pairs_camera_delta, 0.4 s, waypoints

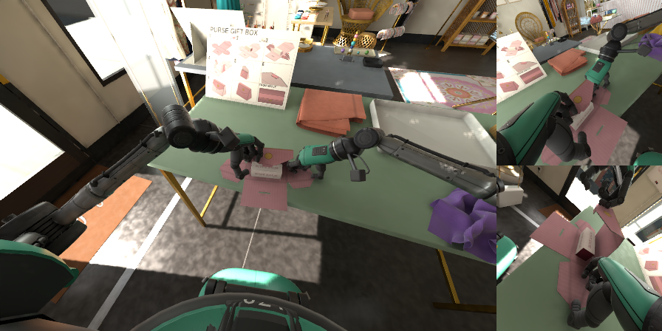R 188 34 565, 1 58 81, -95 -24 18, 28, tips 16 17 106, 16 77 107, 6 44 74, -10 40 66, -22 39 60. L 13 8 450, 32 73 60, -59 65 -47, 22, tips 17 -21 106, 17 -73 107, 6 -44 75, -10 -40 66, -21 -39 59. Base. Camera 1270, -2 -61 -79

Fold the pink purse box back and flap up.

R: position x=+1 y=+8 z=+8 rotation rx=-0.6 ry=-0.3 rz=+0.2 grip=+3 thumb thumb_x=+1 thumb_y=-3 thumb_z=+1 index index_x=+0 index_y=+1 index_z=+1 middle middle_x=+0 middle_y=+0 middle_z=+0 ring ring_x=+0 ring_y=+0 ring_z=+1 little little_x=+0 little_y=+0 little_z=+1 | L: position x=-11 y=-25 z=-17 rotation rx=+0.9 ry=-9.9 rz=+2.3 grip=+8 thumb thumb_x=+0 thumb_y=+3 thumb_z=+0 index index_x=-2 index_y=-7 index_z=+0 middle middle_x=+0 middle_y=+0 middle_z=+0 little little_x=+1 little_y=+0 little_z=+0 | base forward=+0 left=+0 turn_left=+0.0
